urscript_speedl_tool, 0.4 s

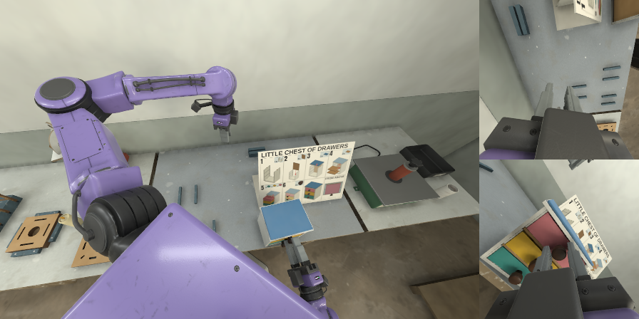R 185 630 89, -23 0 97, 40 -91 9, 31. L -51 446 428, 0 100 0, -21 1 -98, 24. Base. Camera 771, 0 81 58, 100 0 0

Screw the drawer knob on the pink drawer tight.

speedl(in_tool([0.000, -0.002, 0.000, 0.00, -0.01, -2.20]), a=5) # right
rq_move(171) # right
speedl(in_tool([0.000, 0.000, 0.000, 0.00, 0.00, 0.00]), a=5) # left
rq_move(191) # left
set_base([0.000, 0.000, 0.000])
